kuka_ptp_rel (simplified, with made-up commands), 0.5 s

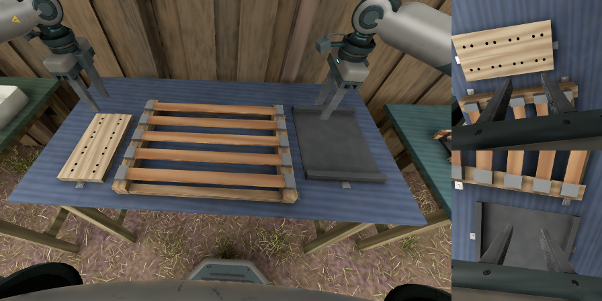R joints 85 47 -77 102 90 -99 -34, 608 -267 156, 0 3 -100, 100 0 0, 54. L joints 96 61 -93 96 -87 93 -55, 607 431 156, 0 0 -100, 100 0 0, 58. Torso joints 666. Base. Head 3 54. Camera 129 4 576, 59 3 -81, 5 -100 0

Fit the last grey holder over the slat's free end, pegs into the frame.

END
